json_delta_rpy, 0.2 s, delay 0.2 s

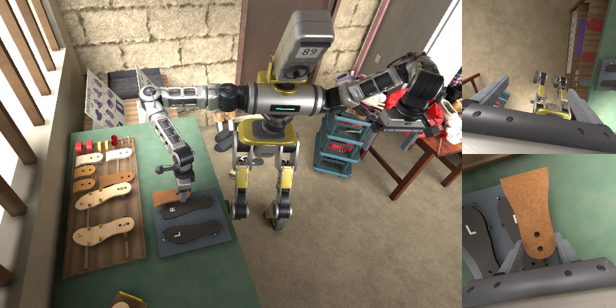R 316 -401 854, 2 -9 -100, -97 -26 0, 57. L 412 231 1230, 0 0 -100, 0 -100 0, 110. Base. Camera 983 -289 1787, -69 7 -72, 4 100 6

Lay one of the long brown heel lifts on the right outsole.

{"right": {"position": {"x": 1.6, "y": 34.7, "z": -9.2}, "grip": 0.46}}
